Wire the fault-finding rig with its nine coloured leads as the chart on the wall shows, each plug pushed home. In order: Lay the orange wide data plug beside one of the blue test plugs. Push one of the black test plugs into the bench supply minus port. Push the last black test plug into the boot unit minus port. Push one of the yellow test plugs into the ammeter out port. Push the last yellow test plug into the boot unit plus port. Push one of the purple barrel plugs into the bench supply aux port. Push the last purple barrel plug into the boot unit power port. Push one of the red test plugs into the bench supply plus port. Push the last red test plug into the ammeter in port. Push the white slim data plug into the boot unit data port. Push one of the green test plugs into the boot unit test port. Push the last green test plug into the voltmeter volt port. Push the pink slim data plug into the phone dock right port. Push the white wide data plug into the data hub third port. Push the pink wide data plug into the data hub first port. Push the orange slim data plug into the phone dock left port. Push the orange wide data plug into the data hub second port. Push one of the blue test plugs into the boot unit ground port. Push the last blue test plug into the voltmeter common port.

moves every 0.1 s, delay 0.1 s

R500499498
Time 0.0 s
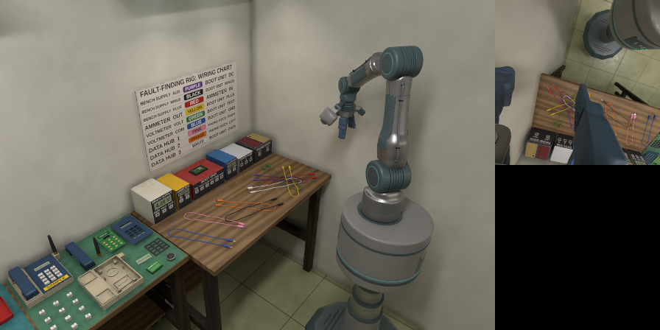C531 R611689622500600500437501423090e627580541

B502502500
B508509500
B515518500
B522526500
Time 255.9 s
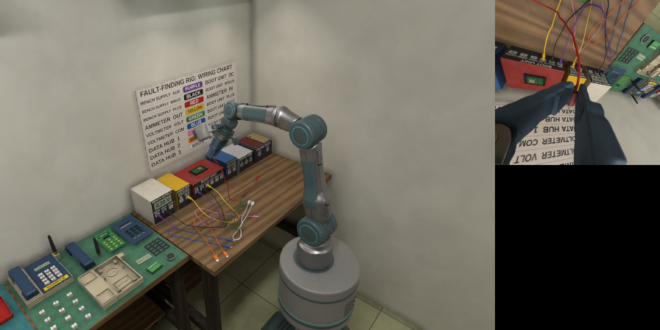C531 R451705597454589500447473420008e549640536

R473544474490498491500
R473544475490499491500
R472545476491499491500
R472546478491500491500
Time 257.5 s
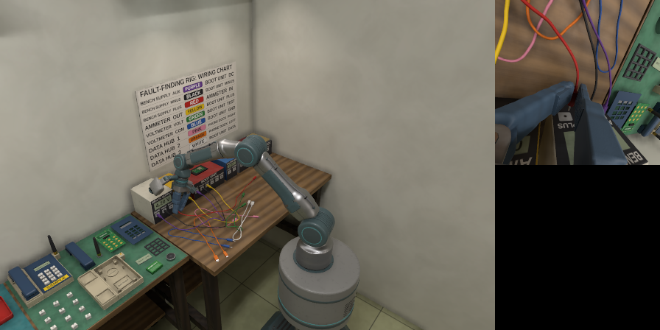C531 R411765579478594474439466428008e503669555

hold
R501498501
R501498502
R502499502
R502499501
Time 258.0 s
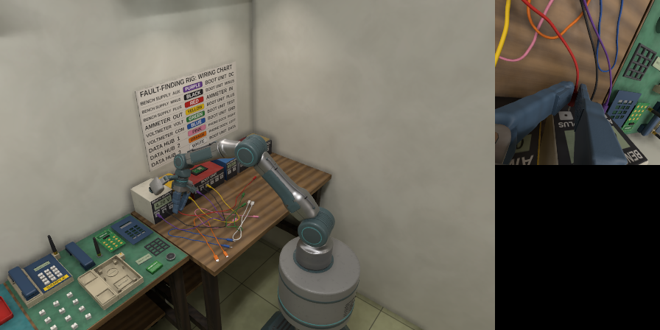C531 R410765579478594474439466428008e503669555

hold
hold
R500498500
R499498501
R498499502
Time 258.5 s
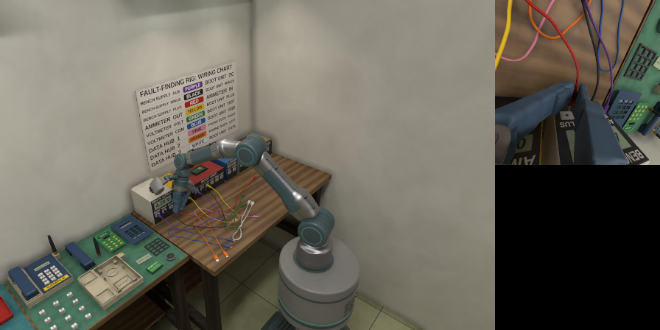C531 R410764580478594474439466428008e503669555

R498499503
R498499503
R497499503
R497499503
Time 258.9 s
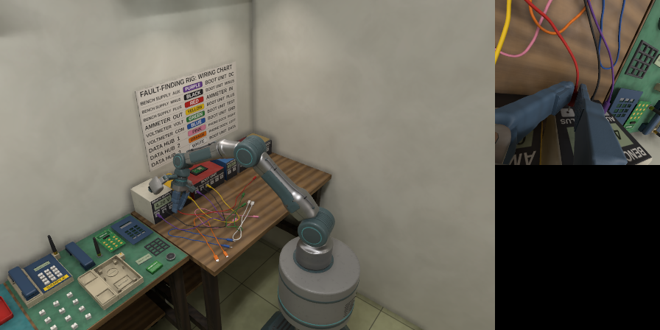C531 R409765581478594474439466428008e502670556

R497499504
R496498504
R495499504
R495499504
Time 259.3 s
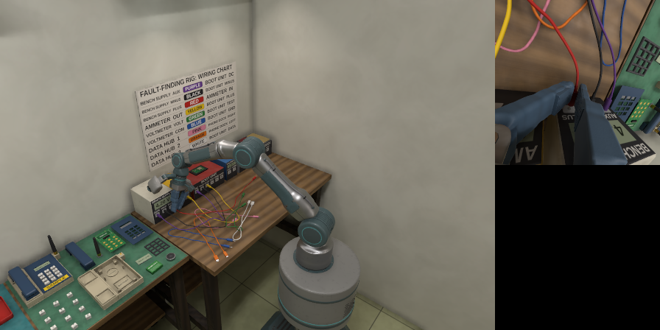C531 R407765582478594474439466429008e500672557

R495499504
R494499505
R494499505
hold
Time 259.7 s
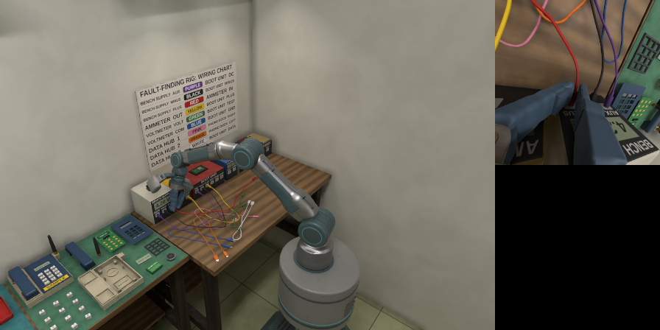C531 R406765583478594474439466429008e499674558

hold
hold
hold
R501499499
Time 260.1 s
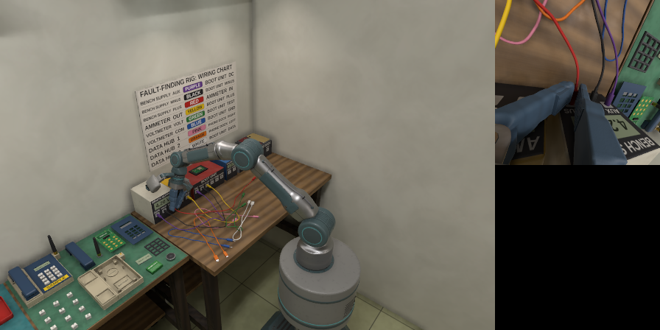C531 R406764584479594474439466429008e499675558

R503498497500500500500
R504498497500500500496
hold
hold
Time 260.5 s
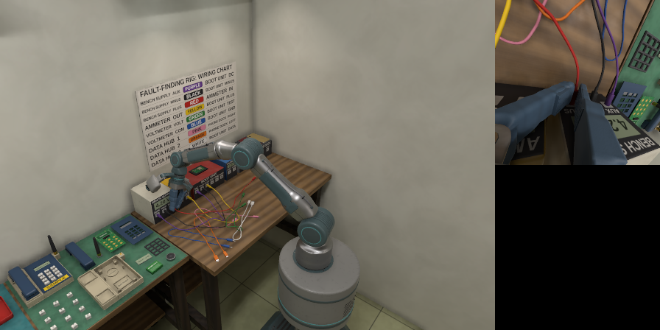C531 R406764584478594474439466429007e499674558

R503498497500500500508
hold
hold
hold
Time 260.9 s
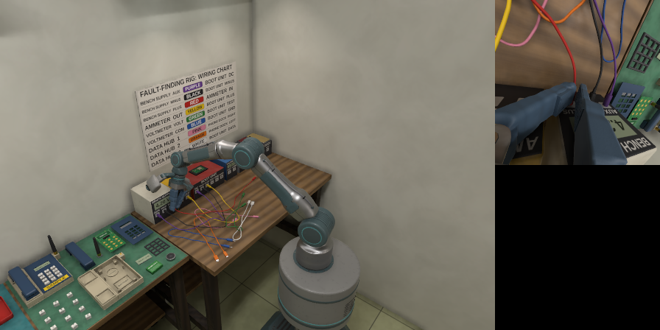C531 R406764583478594474439466429005e500673557

R501499500
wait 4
R501499500500500500513
hold
hold
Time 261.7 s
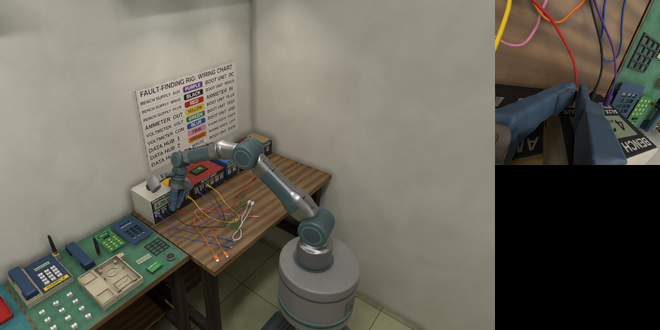C531 R406764583478594474439466429005e500673558

hold
hold
R501498499
R500497498
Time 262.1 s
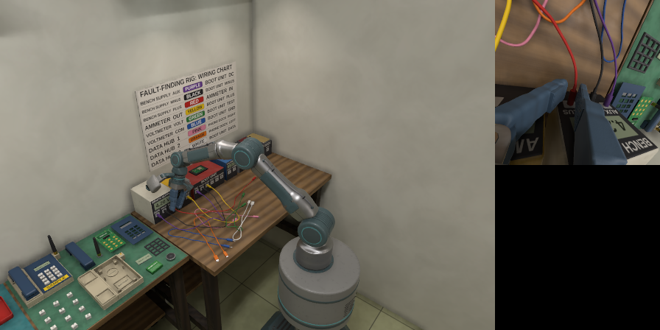C531 R406764583478594474439466429018e500673558

hold
hold
hold
R504483499500500500513
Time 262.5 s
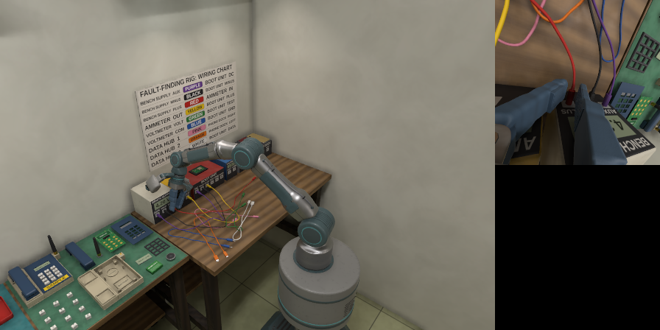C531 R406764583478594474439466429018e499673557

R509468500
R524461513500503501500
R538466528500507501500
R548476539500512501500
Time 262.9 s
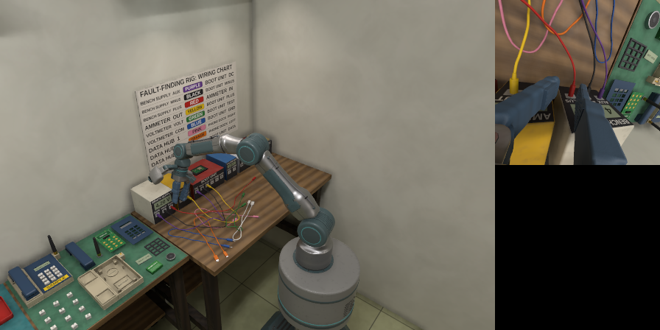C531 R412752586477594475437466431031e505668556

R551486543499516500500
R552494546499520500500
R552497547500523500500
R552498546500525500500
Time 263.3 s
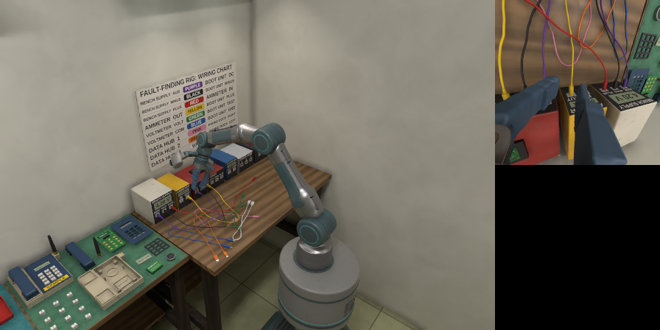C531 R437747608469593482419464453031e524656560

R552498546500526500500
R553499546500525500500
R553500546500525500500
R552500546501525500500
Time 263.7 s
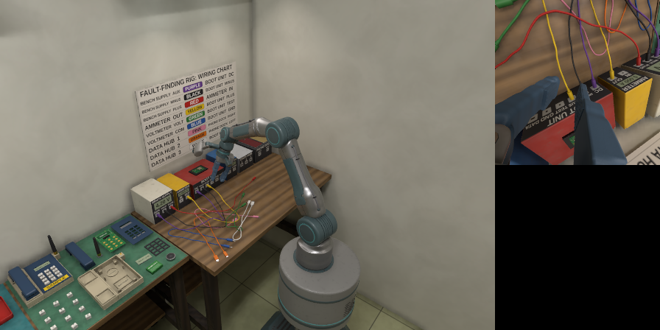C531 R456747625463593492409463482031e533652561

R552500546501526500500
R553500546501526500500
R553503546501524500500
R552510546501521500500
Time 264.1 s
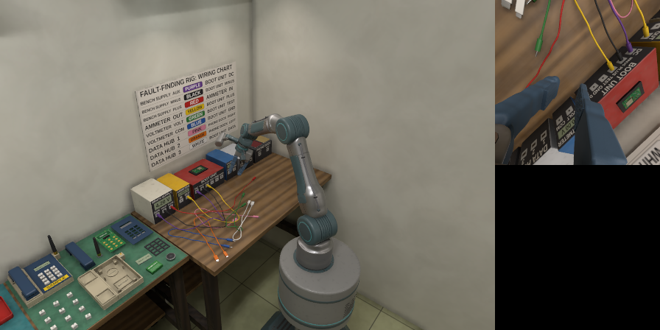C531 R478747645462592506409461517031e543650564

R550518544501518500500
R545529539501513500500
R537536532501508499500
R524537520501504499500
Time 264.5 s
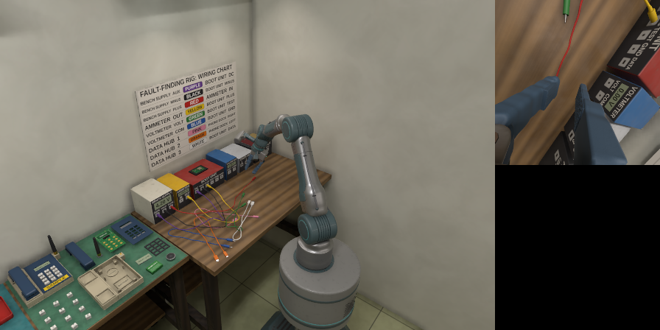C531 R498757663463592515416460537031e549653572

R512530510
R504517502
hold
R500499499
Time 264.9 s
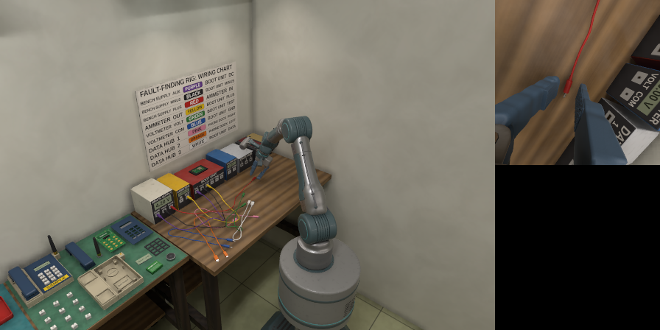C531 R503768667464592516417461539031e550658580

hold
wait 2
R499499498
hold
hold
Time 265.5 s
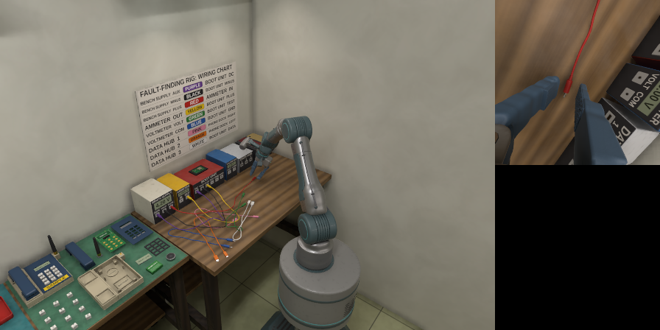C531 R503768667464592516416461538031e550658580

R500498498
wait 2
R500504498500502500481
R500510497500504500500
R499512497
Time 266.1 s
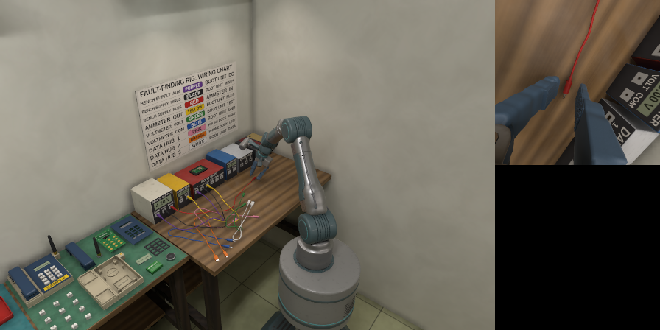C531 R503768667464592517417461539030e550658580

R500511498501502500500
R500509498
R500508498
R500508499
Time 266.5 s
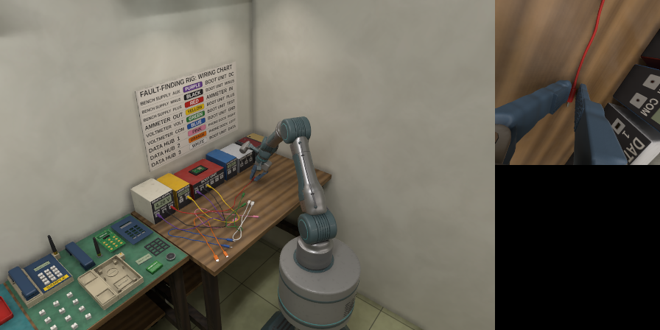C531 R503774666465592518418460542012e549659581

R500508499
R500506499500500500496
hold
R499506500
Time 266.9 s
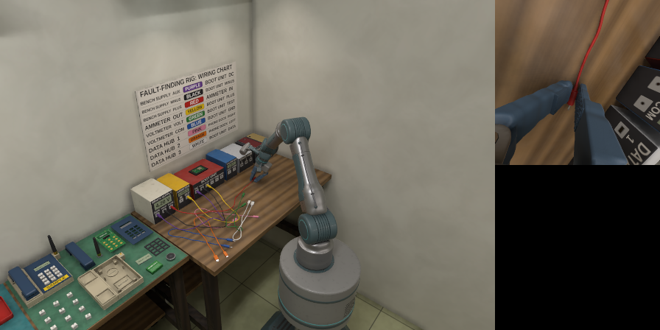C531 R503775666465592518418461542009e549660582

hold
hold
R499506500500500500497
hold
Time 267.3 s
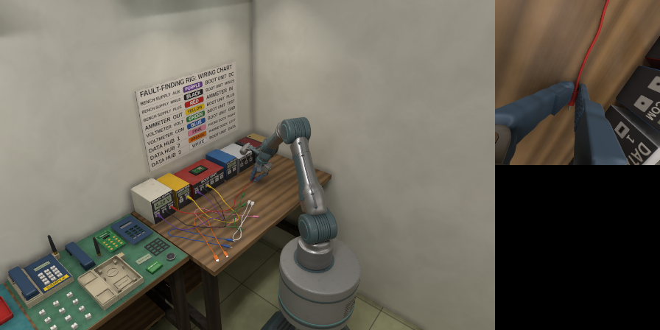C531 R503775666465592519418460542008e549660582

hold
R498497499
R497487497499500499500
R495473494499499499500
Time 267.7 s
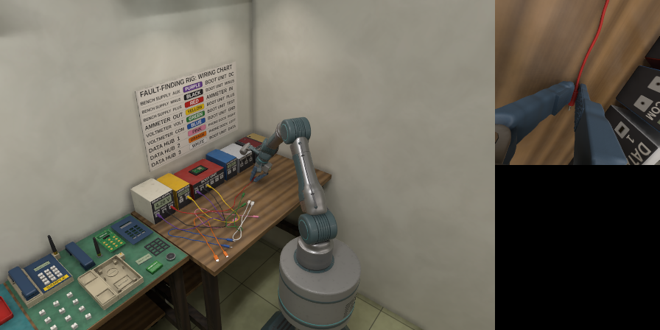C531 R502775666465592518418461542008e549659581

R495462491500498498500
R492455486499495497500
R488451481498493496500
R485449477498490495500
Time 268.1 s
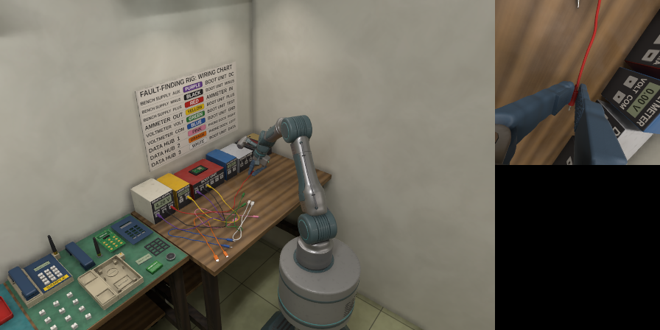C531 R500759662467593515415464539008e549653572

R482449473499488495500
R480452471502487498500
R479454469506486501500
R477456466508485503500
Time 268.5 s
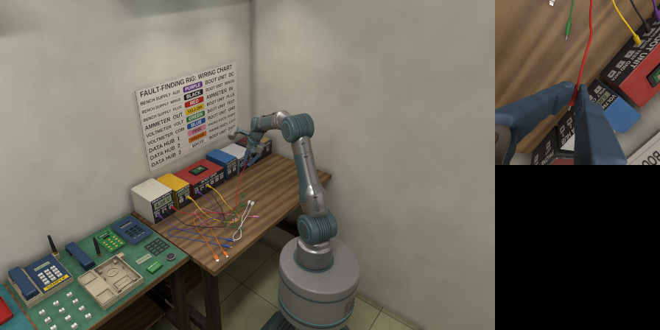C531 R493741652471595511408469525008e549649563

R475459464509484503500
R473463463509482503500
R472466460508481503500
R470470458507480503500
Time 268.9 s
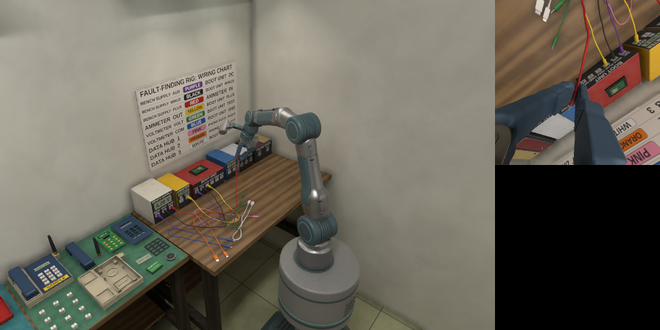C531 R482724637464592516407464498007e552642548

R468476456506479503500
R466483455505479502500
R464490454503478501500
R463499453501478499500
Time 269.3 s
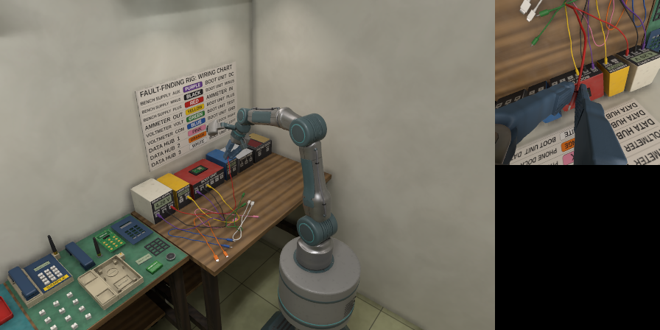C531 R469714619457589513413463467007e554639538

R463507454500479498500
R465516456498480497500
R466524459495481495500
R468533464493484493500
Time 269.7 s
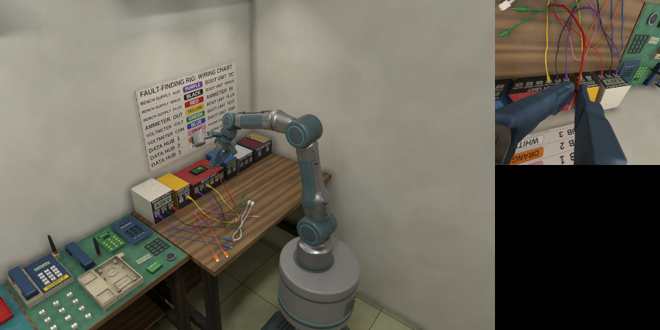C531 R453716600458591501426466442007e549640537

R471540470492486493500
R474545476490489492500
R475548482490492491500
R476551489493494493500
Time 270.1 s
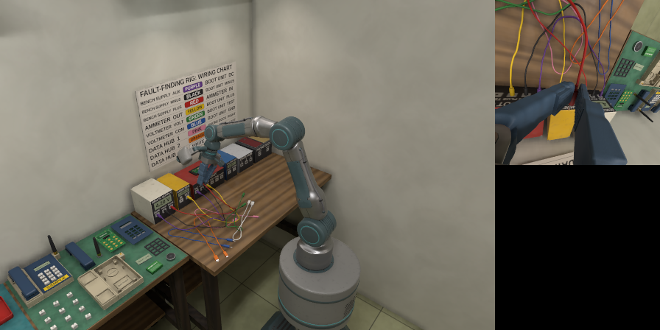C531 R441732587470594483436467431007e534646545

R476550497496496497500
R475547506498498500500
R473543514499499501500
R476533517
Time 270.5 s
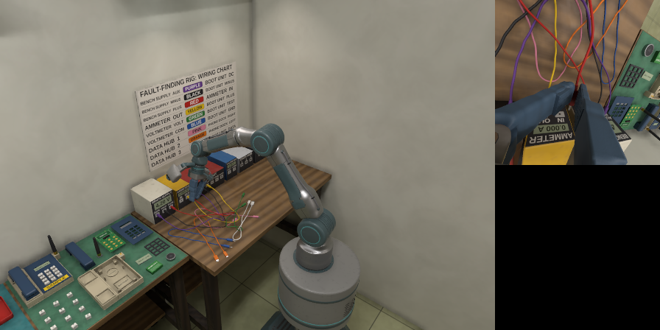C531 R428756586478594474438467429007e513661556

R481522516
R490510510
hold
hold
